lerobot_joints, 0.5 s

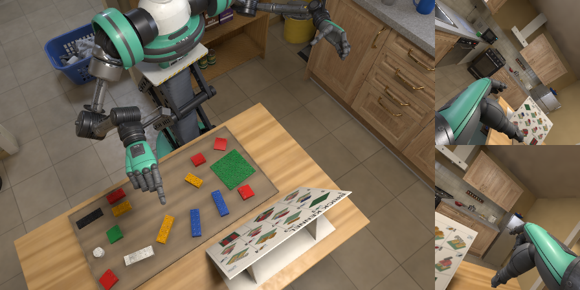R joints 21 46 10 122 17 -68 32, 543 -412 1256, 64 -18 -75, 70 -27 66, 72, tips 15 -12 123, 16 106 124, 7 44 75, -10 40 66, -21 39 60. L joints -11 44 32 106 -66 46 -149, 475 376 1190, 39 -92 -2, -92 -39 2, 96, tips 15 12 123, 21 -106 124, 4 -106 125, -13 -107 122, -28 -104 102. Torso joints 362. Base. Camera 892 -485 2014, -40 31 -86, 66 75 -4
{"right_j1.pos": 20.9, "right_j2.pos": 45.5, "right_j3.pos": 9.7, "right_j4.pos": 121.6, "right_j5.pos": 17.2, "right_j6.pos": -68.5, "right_j7.pos": 32.4, "right_grip.pos": 75, "right_thumb_x.pos": 15.1, "right_thumb_y.pos": -12.3, "right_thumb_z.pos": 123.0, "right_index_x.pos": 15.6, "right_index_y.pos": 105.5, "right_index_z.pos": 123.8, "right_middle_x.pos": 6.5, "right_middle_y.pos": 43.9, "right_middle_z.pos": 74.5, "right_ring_x.pos": -10.0, "right_ring_y.pos": 40.0, "right_ring_z.pos": 66.1, "right_little_x.pos": -21.0, "right_little_y.pos": 38.8, "right_little_z.pos": 60.0, "left_j1.pos": -11.4, "left_j2.pos": 43.8, "left_j3.pos": 31.7, "left_j4.pos": 105.8, "left_j5.pos": -66.3, "left_j6.pos": 45.6, "left_j7.pos": -148.6, "left_grip.pos": 100, "left_thumb_x.pos": 15.1, "left_thumb_y.pos": 12.0, "left_thumb_z.pos": 123.1, "left_index_x.pos": 21.1, "left_index_y.pos": -105.6, "left_index_z.pos": 124.2, "left_middle_x.pos": 4.0, "left_middle_y.pos": -106.2, "left_middle_z.pos": 125.3, "left_ring_x.pos": -12.6, "left_ring_y.pos": -106.9, "left_ring_z.pos": 121.5, "left_little_x.pos": -28.1, "left_little_y.pos": -104.4, "left_little_z.pos": 102.2, "t1.pos": 361.9, "forward.pos": 0.0, "left.pos": 0.0, "turn_left.pos": 0.0}

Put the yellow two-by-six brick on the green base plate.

{"right_j1.pos": 6.1, "right_j2.pos": 65.1, "right_j3.pos": -3.6, "right_j4.pos": 109.7, "right_j5.pos": 38.3, "right_j6.pos": -50.3, "right_j7.pos": -5.1, "right_grip.pos": 74, "right_thumb_x.pos": 14.9, "right_thumb_y.pos": -12.0, "right_thumb_z.pos": 123.1, "right_index_x.pos": 15.7, "right_index_y.pos": 105.7, "right_index_z.pos": 124.2, "right_middle_x.pos": 6.2, "right_middle_y.pos": 44.0, "right_middle_z.pos": 75.1, "right_ring_x.pos": -10.2, "right_ring_y.pos": 40.1, "right_ring_z.pos": 65.7, "right_little_x.pos": -20.7, "right_little_y.pos": 38.8, "right_little_z.pos": 59.9, "left_j1.pos": -11.4, "left_j2.pos": 43.8, "left_j3.pos": 31.7, "left_j4.pos": 105.8, "left_j5.pos": -66.3, "left_j6.pos": 45.7, "left_j7.pos": -148.7, "left_grip.pos": 100, "left_thumb_x.pos": 15.0, "left_thumb_y.pos": 12.0, "left_thumb_z.pos": 123.1, "left_index_x.pos": 21.1, "left_index_y.pos": -105.6, "left_index_z.pos": 124.2, "left_middle_x.pos": 4.0, "left_middle_y.pos": -106.2, "left_middle_z.pos": 125.3, "left_ring_x.pos": -12.6, "left_ring_y.pos": -106.9, "left_ring_z.pos": 121.5, "left_little_x.pos": -28.1, "left_little_y.pos": -104.4, "left_little_z.pos": 102.2, "t1.pos": 362.0, "forward.pos": 0.1, "left.pos": 0.0, "turn_left.pos": 0.0}
